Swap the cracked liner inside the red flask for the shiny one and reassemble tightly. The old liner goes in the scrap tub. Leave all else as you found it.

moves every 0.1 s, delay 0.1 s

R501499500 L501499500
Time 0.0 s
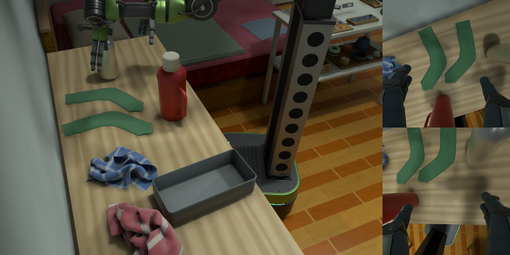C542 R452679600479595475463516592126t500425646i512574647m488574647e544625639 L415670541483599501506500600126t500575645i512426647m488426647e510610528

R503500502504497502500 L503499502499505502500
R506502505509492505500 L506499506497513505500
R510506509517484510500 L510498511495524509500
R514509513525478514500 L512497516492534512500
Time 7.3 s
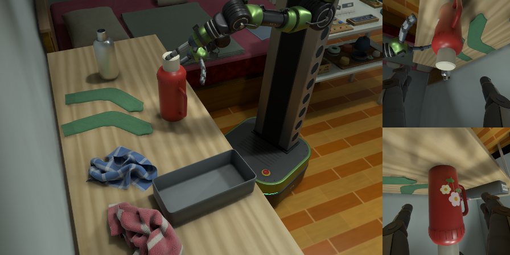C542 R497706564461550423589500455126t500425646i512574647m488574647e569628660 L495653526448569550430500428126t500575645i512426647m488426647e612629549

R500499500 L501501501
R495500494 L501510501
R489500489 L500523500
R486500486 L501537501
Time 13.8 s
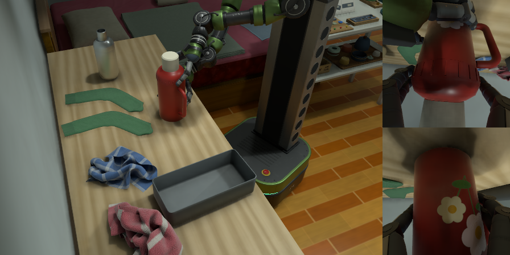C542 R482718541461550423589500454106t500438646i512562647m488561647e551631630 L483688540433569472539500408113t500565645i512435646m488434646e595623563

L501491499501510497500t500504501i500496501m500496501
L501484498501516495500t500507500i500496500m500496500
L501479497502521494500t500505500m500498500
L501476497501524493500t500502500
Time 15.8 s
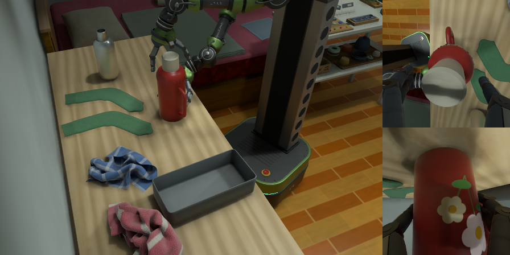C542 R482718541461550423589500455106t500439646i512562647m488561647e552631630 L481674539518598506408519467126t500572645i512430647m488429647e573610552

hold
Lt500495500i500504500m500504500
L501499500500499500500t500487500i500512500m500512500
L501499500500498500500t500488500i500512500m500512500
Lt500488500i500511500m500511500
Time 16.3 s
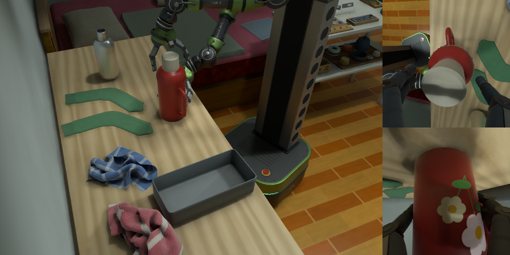C542 R482718541461550423589500455106t500439646i512562647m488561647e552631630 L481674539518598506408519467109t500563646i512438647m488437647e573609552

L502500500500498500500t500488500i500511500m500511500
Lt500488500i500512500m500511500
L502499500500498500500t500488500i500511500m500511500
Lt500488500i500512500m500511500
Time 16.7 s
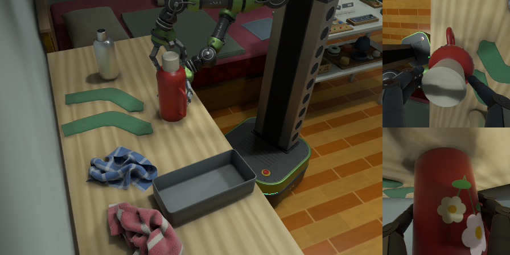C542 R482718541461550423589500455106t500439646i512562647m488561647e552631630 L481674539518598507408519465081t500549646i512452647m488451647e573609552

L501499500t500488500i500512500m500512500
L501499500500497501500t500489500i500512500m500512500
L502499500500487501500t500497500i500501500m500501500
L503499500500475500500t500482496i500512498m500510498
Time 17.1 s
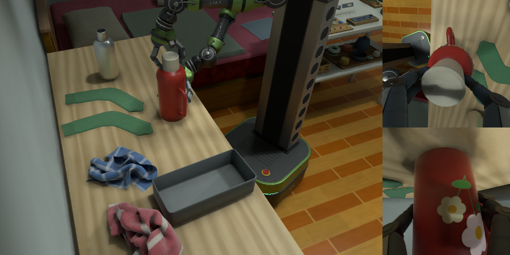C542 R482718541461550423589500455106t500439646i512562647m488561647e552631630 L481674539518598507410519462061t500540646i512462647m488462647e573609552

L503499499500458500500t500467490i500523495m500522495
L503499499500444500500t500460485i500530492m500528493
Ri500463500 L503499499500435500500t500462486
L504499499500432500500t500460485i500534490m500532491
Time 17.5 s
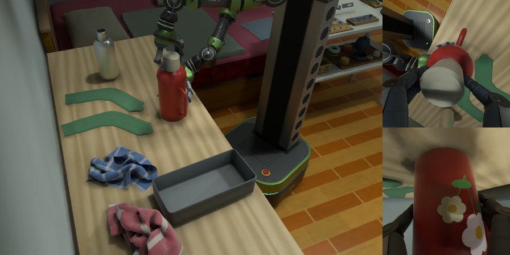C542 R482718541461550423589500455106t500439646i512562647m488561647e552631630 L481674539511598515440519422058t500537645i512462647m488462646e572608553

L504499499500431500500
L504498500500431500500
L504498501500431499500
L504498502500431499500
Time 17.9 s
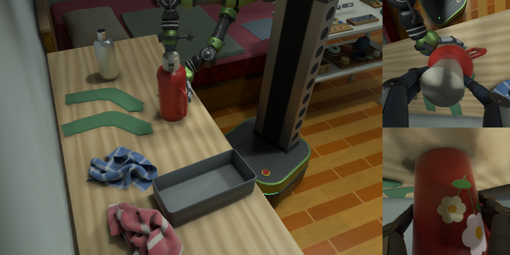C542 R482718541461550423589500455106t500439646i512562647m488561647e552631630 L481674539496598519517519403058t500537645i512462647m488462646e567604553

L504498502501431499500
L504498502501431500500
L503498502501431500500
L503498503501431500500
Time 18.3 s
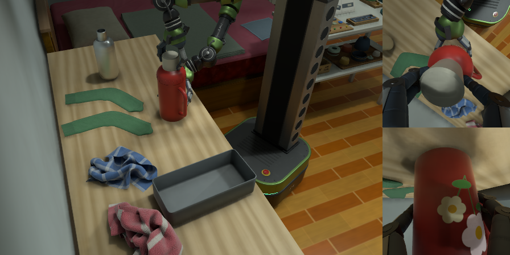C542 R482718541461550423589500455106t500439646i512562647m488561647e552631630 L482674539483598510583520448058t500537645i512462647m488462646e562598552

L502498503501432500500
L502498503501432500500
L501498503501432500500
L501499502501431500500
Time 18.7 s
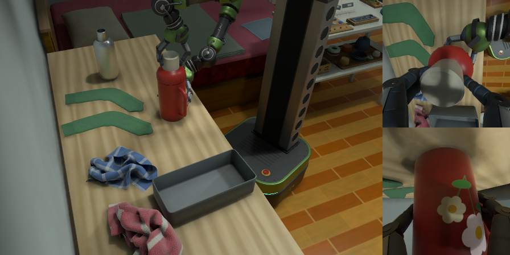C542 R482718541461550423589500455106t500439646i512562647m488561647e552631630 L482673540481598494595520526058t500537645i512462647m488462646e559595550

L500498502501431500500
L500498502501431500500
L500498502501432500500
L500498501500432501500
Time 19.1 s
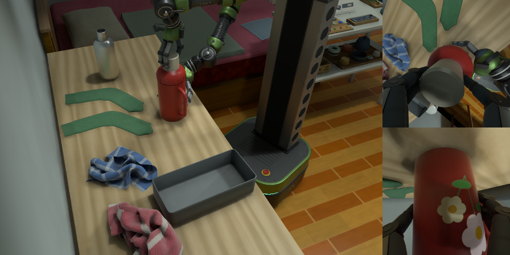C542 R482718541461550423589500455106t500439646i512562647m488561647e552631630 L482673540492598482544519588058t500537645i512462647m488462646e562598548

L500498501500432501500
L500498501500431501500
L500498500500431501500
L500498499500432500500
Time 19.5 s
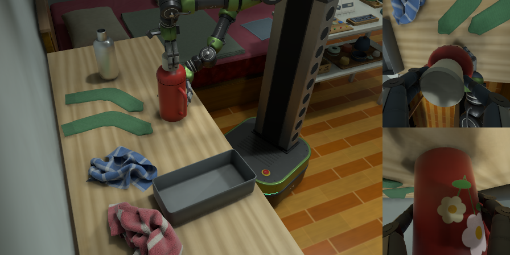C542 R482718541461550423589500455106t500439646i512562647m488561647e552631630 L481673540507598482465520592058t500537645i512462647m488462646e568604548

L500498499500432500500
L500498499500434501500
L500499499499443501500
L501499499499456501500
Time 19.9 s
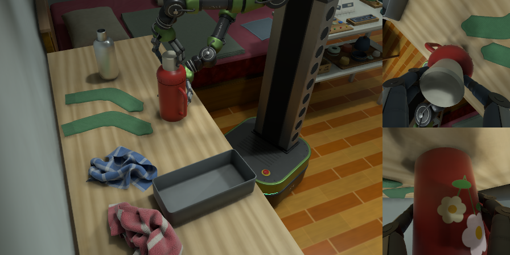C542 R482718541461550423589500455106t500439646i512562647m488561647e552631630 L481673540518598493409519538058t500537645i512462647m488462646e572608550

L501499499499474500500
L502499500499488500500
hold
hold
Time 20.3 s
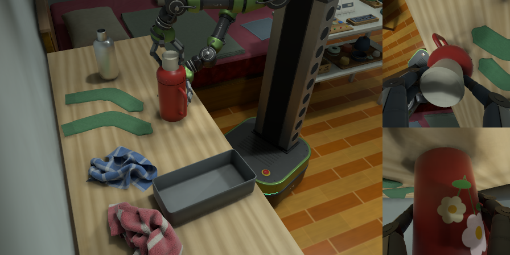C542 R482718541461550423589500455106t500439646i512562647m488561647e552631630 L481673539519598499402519508058t500537645i512462647m488462646e573609551

L502499500500500500500
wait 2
Lt500470491i500527494m500525495
L502499501500501500500t500489498i500509499m500509499
Lt500501500i500499500m500499500
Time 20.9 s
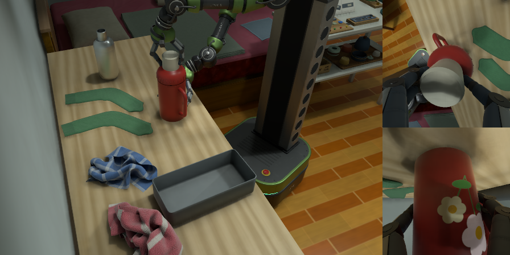C542 R482718541461550423589500455106t500439646i512562647m488561647e552631630 L481673539519598499402519508058t500537645i512462647m488462646e573609551

L502499501500503500500t500502500i500498500m500498500
L502499501500513500500t500502500i500497500m500497500
L502499501500525500500t500503500i500496500m500496500
L502499501500543500500t500509500i500492500m500492500
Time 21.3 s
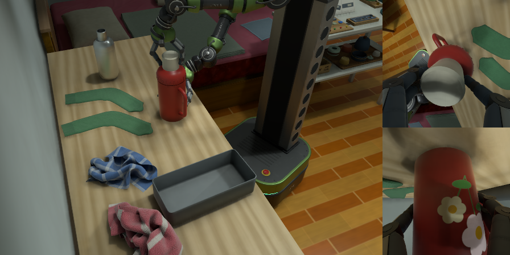C542 R482718541461550423589500455106t500439646i512562647m488561647e552631630 L481673540519598498403519513064t500541645i512459647m488460647e573609551

L503499501500556500500t500509501i500494500m500494500
L502499502500565500500t500505501i500497500
L502499502500568500500
L502499501501569500500t500499500
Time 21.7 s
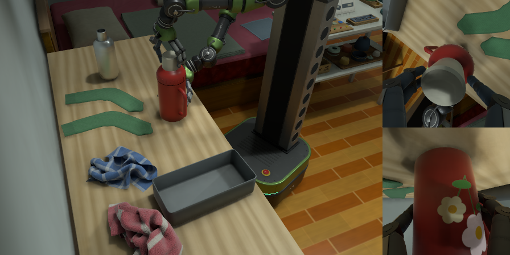C542 R482718541461550423589500455106t500439646i512562647m488561647e552631630 L481673540515598487427520566079t500549645i512453647m488454647e571608549

L503499501501568500500
L503499500501568500500
L503499500501568500500
L503499500501569500500
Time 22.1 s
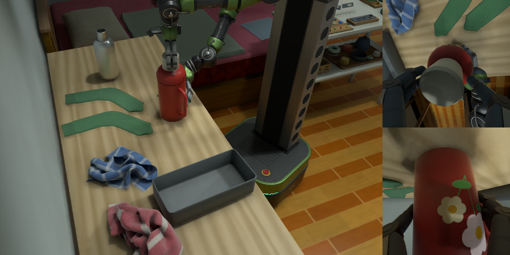C542 R482718541461550423589500455106t500439646i512562647m488561647e552631630 L482673540500598480500520598078t500548646i512453647m488454647e566603548

L503498500501569500500
L503498499500569500500
L503499499500568500500
L503499499500568500500
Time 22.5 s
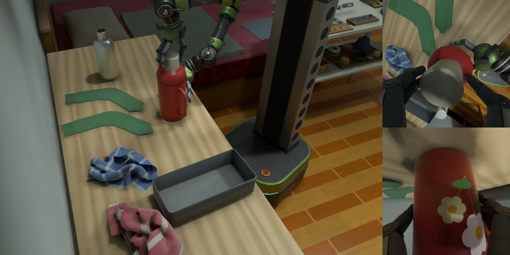C542 R482718541461550423589500455106t500439646i512562647m488561647e552631630 L482673540485598487573520565078t500548646i512453647m488454647e561597548

L503499499500568499500
L502499498499569499500
L501499498499569499500
L501499498500569500500
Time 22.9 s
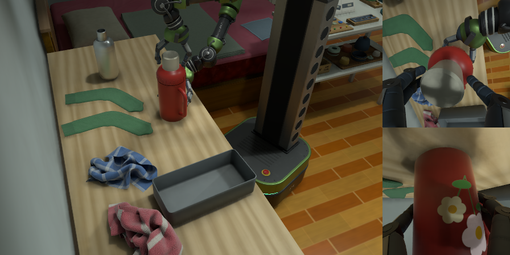C542 R482718541461550423589500455106t500439646i512562647m488561647e552631630 L482673539480598502598520490078t500548646i512453647m488454647e560595550

L500499499500568500500
L501499499500568500500
L500499499499569500500
L501499499499569500500
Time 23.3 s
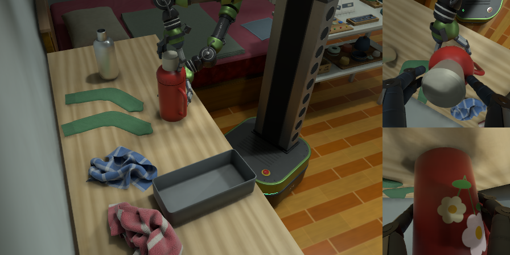C542 R482718541461550423589500455106t500439646i512562647m488561647e552631630 L481673539488598516558520421078t500548646i512453647m488454647e563599552

L500499500499569500500
L500499500499568500500
L500500500500568500500
L500500500500568501500
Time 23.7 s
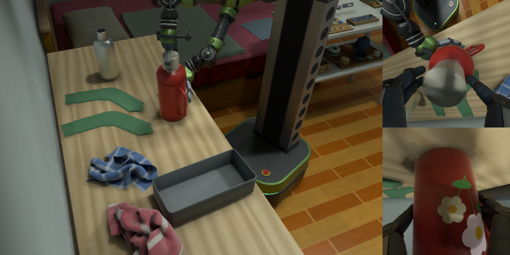C542 R482718541461550423589500455106t500439646i512562647m488561647e552631630 L481673539504598519480519404078t500548646i512453647m488454647e568605553

L500499501500566501500
L500499501500557501500
L500499500499544501500
L500499500500526501500
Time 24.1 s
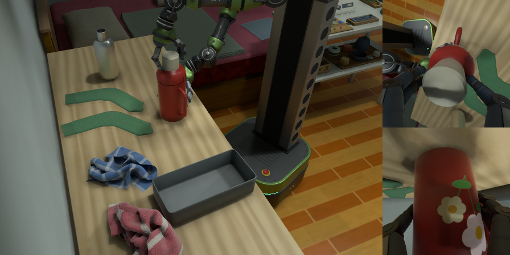C542 R482718541461550423589500455106t500439646i512562647m488561647e552631630 L481673539516598511418520447078t500548646i512453647m488454647e572609552

L501500500500512500500
hold
L502499500500501500500
hold
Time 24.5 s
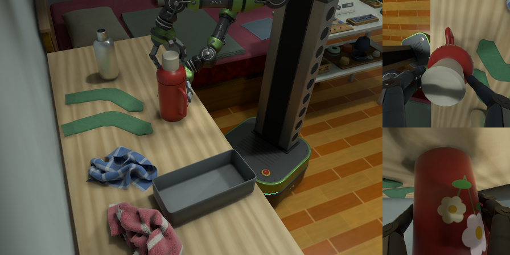C542 R482718541461550423589500455106t500439646i512562647m488561647e552631630 L481673539518598506408519467078t500548646i512453647m488454647e573609552

hold
L501500500500499500500t500496500i500504500m500504500
L501500500t500488500i500512500m500512500
L501500500500498500500t500488500m500512500
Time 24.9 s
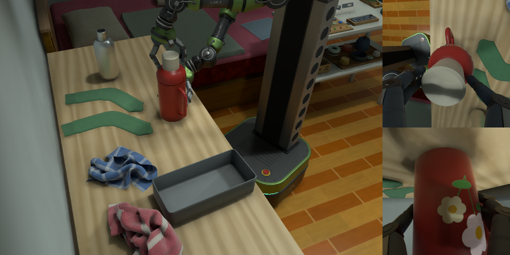C542 R482718541461550423589500455106t500439646i512562647m488561647e552631630 L481673539518598506407519467077t500547646i512454647m488454647e573610552

L502499500500496500500t500489500i500511500m500511500
L502499500500487500500t500490498i500507499m500506499
L502499499500475500500t500475494i500518497m500517497
L503499499500458500500t500461486i500529492m500528492
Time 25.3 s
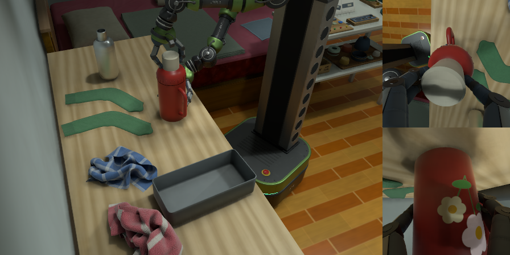C542 R482718541461550423589500455106t500439646i512562647m488561647e552631630 L481673539518598507410519462061t500540646i512462647m488463647e573609552

L503499499500444500500t500461486i500530492m500529492
L504498499500435500500t500460485i500534491m500532491
L504498499500432500500
L504498500500431500500
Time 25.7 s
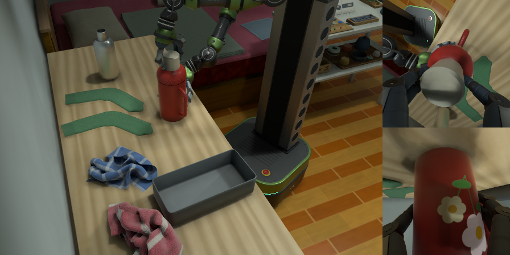C542 R482718541461550423589500455106t500439646i512562647m488562647e552631630 L481673539510598516446519418058t500537645i512462647m488463646e571608553

L504498500500431499500
L504498501500430499500
L504498501500431499500
L504498502501431499500
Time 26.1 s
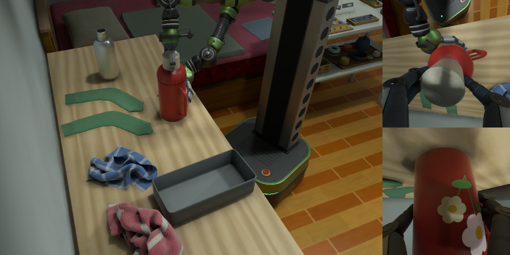C542 R482718541461550423589500455106t500439646i512562647m488561647e552631630 L481673539494598518525519405058t500537645i512462647m488463646e566603553

L504498502501431500500
L504498503501431500500
L503498503501431500500
L502499503501431500500
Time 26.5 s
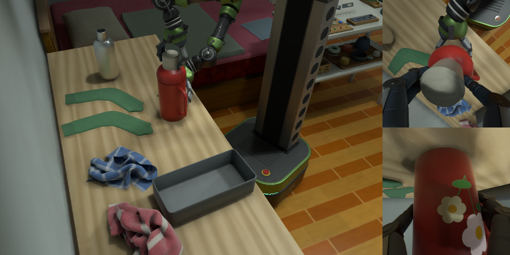C542 R482718541461550423589500455106t500439646i512562647m488561647e552631630 L482673539482598508587520455058t500537645i512462647m488463646e561597551

L501499502501431500500
L501499502501432500500
L501498502501432500500
L500498502501431500500
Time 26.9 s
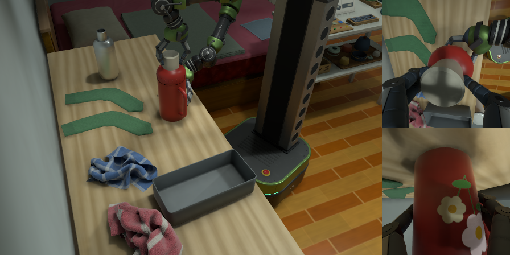C542 R482718541461550423589500455106t500439646i512562647m488561647e552631630 L482672539482598493592520535058t500537645i512462647m488463646e560595549

L500498502500431500500
L500498502500431501500
L500498502500431501500
L499498501501431501500
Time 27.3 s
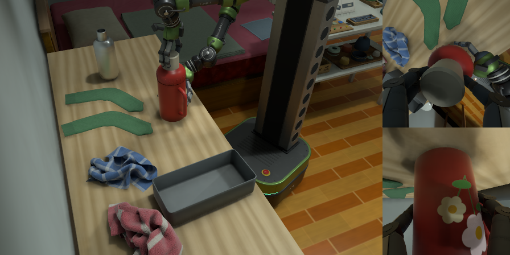C542 R482718541461550423589500455106t500439646i512562647m488561647e552631630 L482672540493598481536520591058t500537645i512462647m488463646e563600548

L499498500501431501500
L499498500500431501500
L500498500500432500500
L500498499500432500500
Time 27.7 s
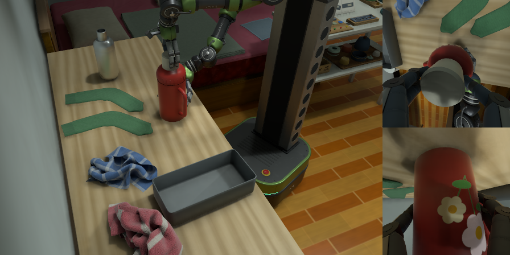C542 R482718541461550423589500455106t500439646i512562647m488561647e552631630 L481672540509598483456519588058t500537645i512462647m488463646e569606548

L500498499500433501500
L500498499499443501500
L501498499499456501500
L502497500499474500500
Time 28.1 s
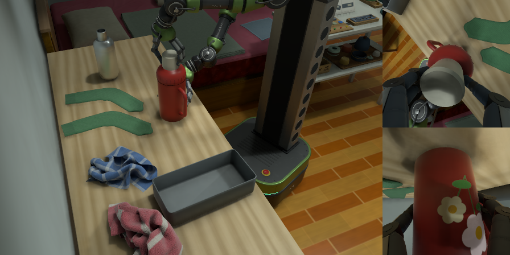C542 R482718541461550423589500455106t500439646i512562647m488561647e552631630 L481672539518598495407519530058t500537645i512462647m488463646e573609550

L502496500
L502496500500496500500
hold
L502499500
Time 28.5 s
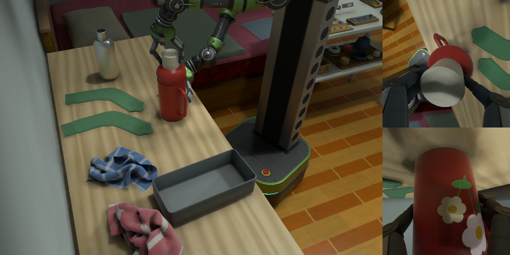C542 R482718541461550423589500455106t500439646i512562647m488561647e552631630 L481671539519598498402519508058t500537645i512462647m488463646e573610551

hold
hold
Rt500522502i500481503m500482502 L501492500
R501499500501501500500t500499500i500500501m500500501 L501484500
Rt500499500i500501500m500501500 L501474500
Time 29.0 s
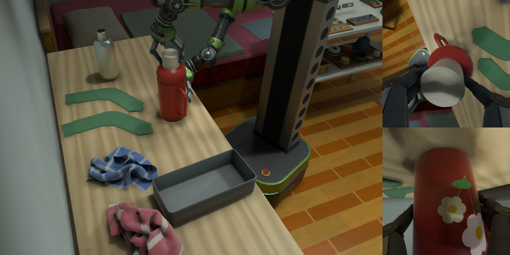C542 R482718541461550423589500455106t500439646i512562647m488562647e552631630 L481671539519598499402519507058t500537645i512462647m488463646e574610551

R502498501501500499500t500498500i500502500m500502500 L502467500
R505493509t500497500i500503500m500503500 L502462500
R509486517501500500500t500493500i500506500m500507500 L503459499
R513476524502501499500t500493500i500504500m500505500 L508458491499500501500
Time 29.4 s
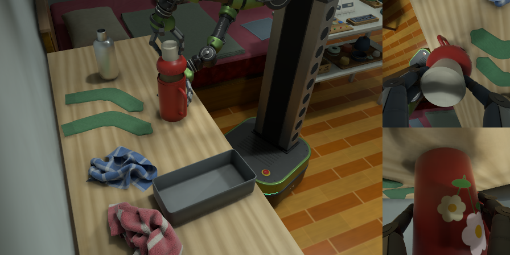C542 R482718541461551423589500455113t500435645i512566647m488565647e553631631 L481661539519598499402519507057t500537644i512462647m488463646e574610551

R513467524505501498500t500496500 L515461481497500503500
R511459519510502495500 L524475467495500506500
R508455512515502493500 L530490457493500508500
R507452506519502490500 L535502449491500509500
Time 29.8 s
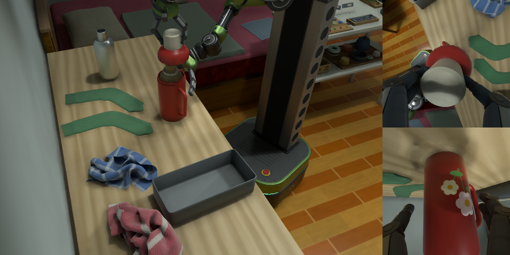C542 R486708550462557427588500453124t500429645i512570647m488570647e561631645 L484647534515599496401515507057t500537644i512462647m488463646e576612549

R506452503520502489500 L536505447490500510500
R506452502521502488500 L536506447490500510500
R504452501521502489500 L536506449490500511500
R503451499521502489500 L536506449490500511500
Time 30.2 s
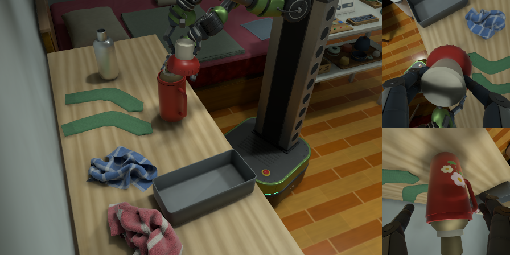C542 R488692552468576444587500451124t500429645i512570647m488570647e562631648 L496649515503599485400504506057t500537644i512462647m488463646e591620546

R500452495521503489500 L536506449490500511500
R496459487521503489500 L536506448491500510500
R491467480519503490500 L536506448491500510500
R489478478515502492500 L536506448490500510500
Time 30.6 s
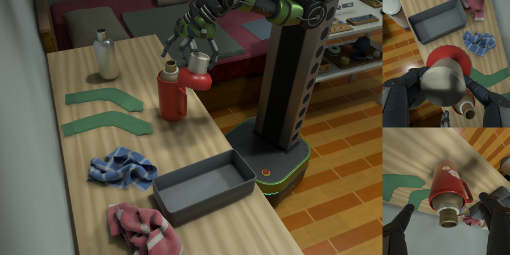C542 R488676551478591465586501448124t500429645i512570647m488570647e556631637 L508651497490596474401491506057t500537644i512462647m488463646e605626546

R491486482511501494500 L535506449490500511500
R495493490 L534505453490500510500
R498496497503501499500 L531504458492500509500t500462487i500534490m500533490
L525503468493499507500
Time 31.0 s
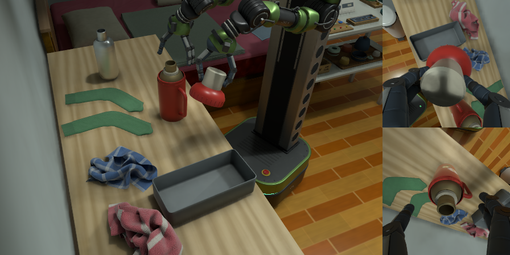C542 R485670544486597480585502447124t500429645i512570647m488570647e548630622 L519653478478590464403479508057t500537644i512462647m488463646e617629547

R500499501 L517502477495499505500
L509502488497500503500
L504500494
hold
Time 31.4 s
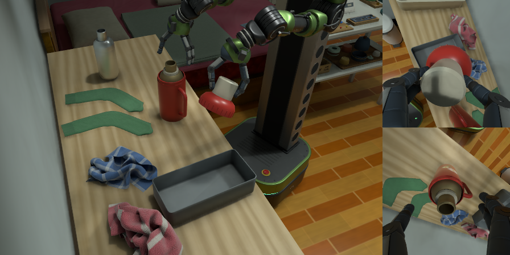C542 R485670544485597481584502447124t500429645i512570647m488570647e548629621 L526654468472586458404473509057t500537644i512462647m488463646e621630547

hold
hold
hold
hold
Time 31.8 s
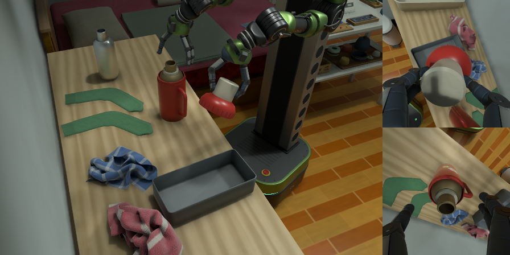C542 R485670544485597481584502447124t500429645i512570647m488570647e548629621 L526655467471586458404473510057t500537644i512462647m488463646e621630547

L500499502
hold
hold
L500498501
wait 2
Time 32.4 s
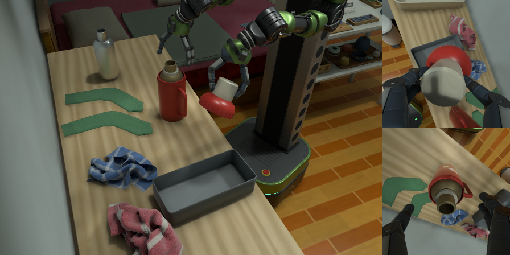C542 R485670544485597481584502447124t500429645i512570647m488570647e548629621 L526654468471586458404473510057t500537644i512462647m488463646e621630547

hold
R498503498502500498500t500509500i500492500m500493499
R495508494505500496500t500512500i500488500m500489499
R491513490508500494500t500512500i500489500m500490500
R490517488510500493500t500512500i500489500m500489500
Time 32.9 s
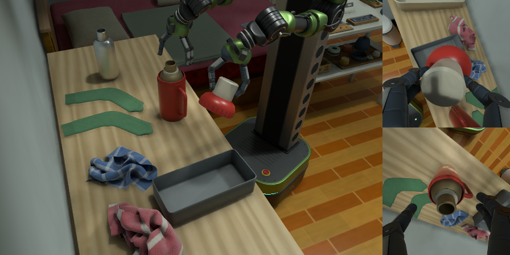C542 R484671543487598483585502447109t500436646i512562647m488563647e547629619 L526654468471586458404473510057t500537644i512462647m488463646e621630547

R492519490510500493500t500512500i500489500m500488500
R494519493509500493500t500512500i500489500m500489500
R497515497507500494500t500511500i500489500m500489500
R499511499506500496500t500512500i500489500m500488500
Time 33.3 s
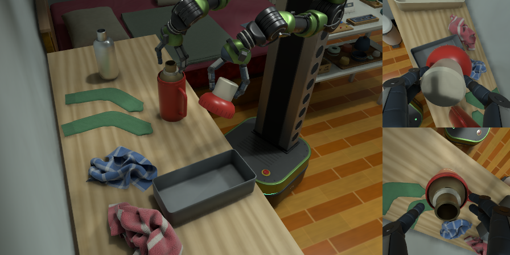C542 R481678540496600495585501447081t500451646i512549647m488550647e541625609 L526654467471586458404473510057t500537644i512462647m488463646e621630547

R500506501t500512500i500489500m500488500 L501499502
R500503501501499499500t500506500i500489500m500488500
Rt500505500i500495500m500495500
R501500501t500501500i500499500m500499500
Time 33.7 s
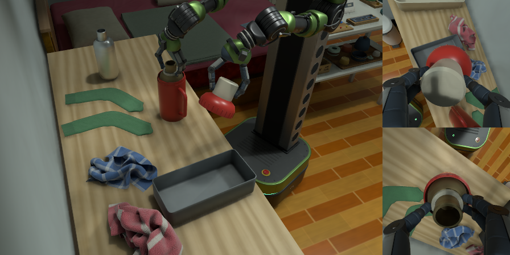C542 R481681539500600500585500447055t500464646i512536647m488536647e538623605 L526654468471586458404473510057t500537644i512462647m488463646e621630548

R501500501500500500500t500506499i500498499m500498499
Rt500509498i500494499m500494499
Rt500512497i500491498m500491498
Rt500510498
Rt500510498i500490498m500489498
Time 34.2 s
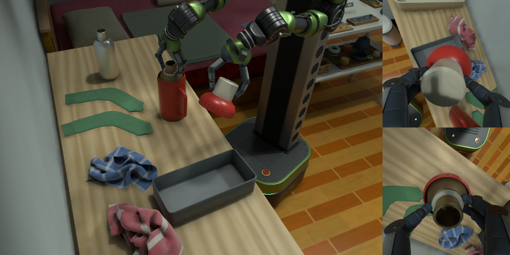C542 R481681539500600500585500447052t500466645i512536647m488536647e538623606 L526654468471586458404473510057t500537644i512462647m488463646e621630547

Ri500490499
R500499502m500490499
hold
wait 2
R500494501
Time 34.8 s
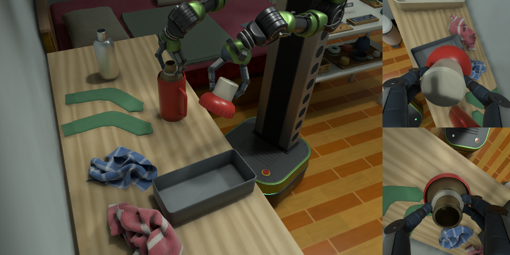C542 R481681539500600500585500447052t500467645i512535647m488536647e538624606 L526654468471586458404473510057t500537644i512462647m488463646e621630547

R500488501
R500479501
R500473501
R500469501
